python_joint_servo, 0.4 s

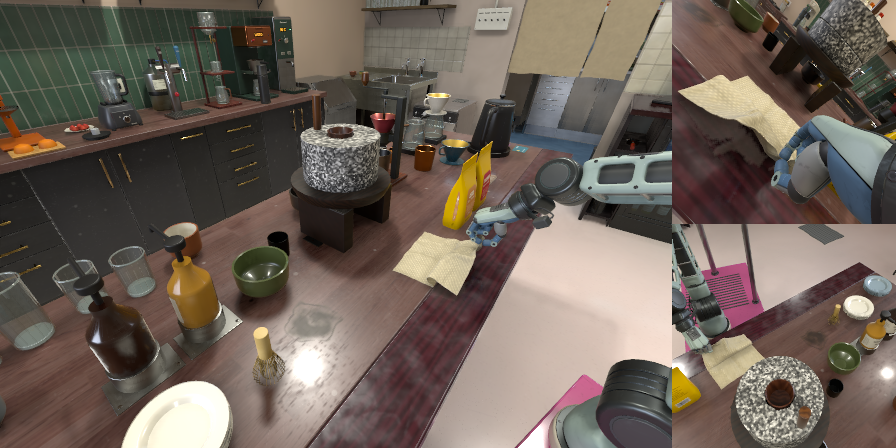R joints -11 -19 -17 132 25 35 -49, 641 -65 958, 2 2 -100, 90 43 3, 0, tips 15 32 90, 16 44 91, 5 38 53, -9 36 47, -18 35 43. Camera 323 547 1406, 71 -45 -54, -54 -84 -1
arm.servo_j([-0.191, -0.330, -0.289, 2.311, 0.440, 0.606, -0.849])
arm.gripper.move(0.000)
arm.move_thumb(0.015, 0.032, 0.090)
arm.move_index(0.016, 0.044, 0.091)
arm.move_middle(0.005, 0.038, 0.053)
arm.move_ring(-0.009, 0.036, 0.047)
arm.move_little(-0.018, 0.035, 0.043)

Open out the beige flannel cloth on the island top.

arm.servo_j([-0.201, -0.352, -0.347, 2.365, 0.459, 0.588, -0.920])
arm.move_thumb(0.015, 0.038, 0.087)
arm.move_index(0.017, 0.039, 0.088)
